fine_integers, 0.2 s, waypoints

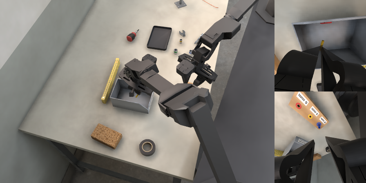R 305 110 131, 15 36 -92, -93 37 0, 26. L 493 169 68, 4 -11 -99, 98 -18 6, 4. Camera 188 636 938, 30 -45 -84, -90 -43 -10
30500,10979,13085,-15738,23113,3088,2618,49348,16911,6751,23349,19335,-558,371

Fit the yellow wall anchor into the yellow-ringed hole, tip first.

30495,10987,13077,-15741,23099,3100,2618,48876,16952,11095,22952,19747,-809,0
